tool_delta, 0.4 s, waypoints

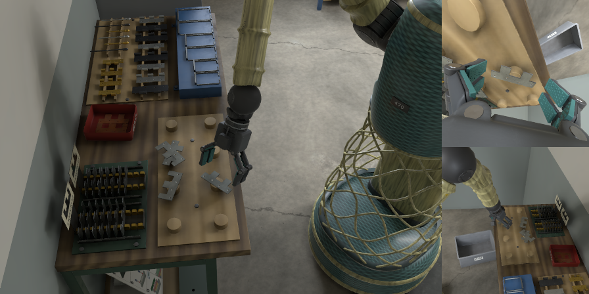R -7 985 796, -26 91 -32, 78 0 -63, 106. Camera 1038, -1 74 67, 100 1 0

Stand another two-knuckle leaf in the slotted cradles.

R513499529499501501500
